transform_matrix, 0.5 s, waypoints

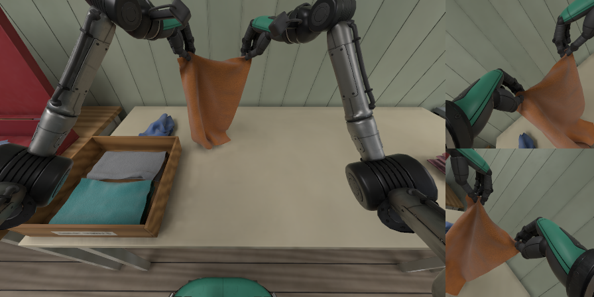R 671 -76 354, 47 31 -83, 68 47 56, 0, tips 16 48 121, 22 57 126, 3 55 124, -13 51 122, -28 53 109. L 654 100 359, 48 -16 -86, -82 26 -51, 0, tips 13 -45 121, 21 -58 127, 5 -58 126, -12 -49 121, -27 -51 110. Base. Head 0 36. Camera 153 0 474, 71 0 -70, 0 -100 0
right matrix: -0.560 0.682 0.470 0.671 0.829 0.469 0.306 -0.076 -0.012 0.561 -0.828 0.354; gripper: 0.000; thumb: 0.016 0.048 0.121; index: 0.022 0.057 0.126; middle: 0.003 0.055 0.124; ring: -0.013 0.051 0.122; little: -0.028 0.053 0.109
left matrix: -0.301 -0.823 0.482 0.654 -0.954 0.255 -0.160 0.100 0.008 -0.508 -0.861 0.359; gripper: 0.000; thumb: 0.013 -0.045 0.121; index: 0.021 -0.058 0.127; middle: 0.005 -0.058 0.126; ring: -0.012 -0.049 0.121; little: -0.027 -0.051 0.110
base: 0.000 0.000 0.000
head: 0.002 0.628

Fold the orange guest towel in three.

right matrix: -0.500 0.678 0.539 0.661 0.866 0.400 0.301 -0.092 -0.012 0.617 -0.787 0.416; thumb: 0.020 0.075 0.105; index: 0.019 0.035 0.115; middle: 0.004 0.048 0.121; ring: -0.013 0.052 0.122; little: -0.027 0.054 0.109
left matrix: -0.301 -0.768 0.566 0.655 -0.954 0.237 -0.186 0.090 0.008 -0.595 -0.803 0.418; thumb: 0.021 -0.073 0.105; index: 0.020 -0.033 0.115; middle: 0.005 -0.047 0.120; ring: -0.012 -0.050 0.121
